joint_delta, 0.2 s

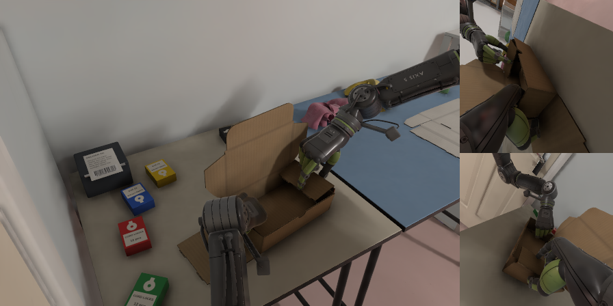R joints 105 22 -129 80 -8 35 93, 514 -4 57, 5 22 -97, 0 98 22, 24, tips 14 24 124, 13 81 126, 7 45 63, -10 43 56, -22 42 51. L joints 31 38 -25 101 63 -69 -63, 529 199 1, 49 9 -87, -14 99 2, 0, tips 10 -33 109, 20 -45 105, 7 -46 63, -10 -43 53, -22 -42 50. Torso joints 286. Base. Camera 70 495 616, 69 -42 -59, -54 -84 -3

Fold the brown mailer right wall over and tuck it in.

R491543519554508425485486t505528491i506463490m500500499r500500500l500500500 L495493497468517501486500t510477486i503511491m500501500r499500502l501501501 B500500500
